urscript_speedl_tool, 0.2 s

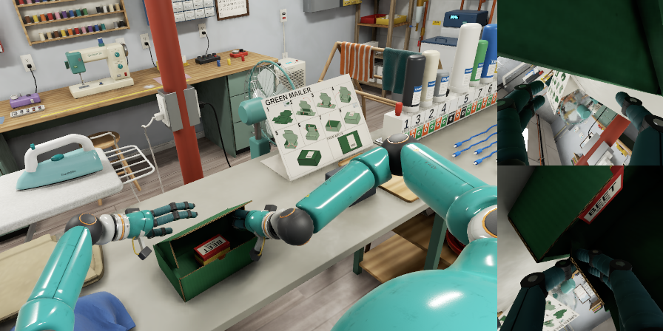R -67 570 709, -50 49 71, -79 -60 -14, 0, tips 0 -8 144, 12 1 144, -12 15 146. L -231 551 710, 66 44 61, -68 69 24, 100, tips 0 59 145, 12 -57 147, -12 -58 146. Base. Camera 674, -5 49 87, 100 9 0

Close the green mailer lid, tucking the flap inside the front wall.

speedl(in_tool([0.000, 0.000, 0.000, 0.00, 0.00, 0.00]), a=5) # right
rq_move(255) # right
set_thumb([0.000, 0.000, 0.000]) # right
set_index([0.000, 0.000, 0.000]) # right
set_middle([0.000, 0.000, 0.000]) # right
speedl(in_tool([0.006, 0.007, 0.014, 0.00, 0.00, 0.00]), a=5) # left
rq_move(53) # left
set_thumb([0.000, 0.000, 0.000]) # left
set_index([0.000, 0.000, 0.000]) # left
set_middle([0.000, 0.000, 0.000]) # left
set_base([0.000, 0.000, 0.00])
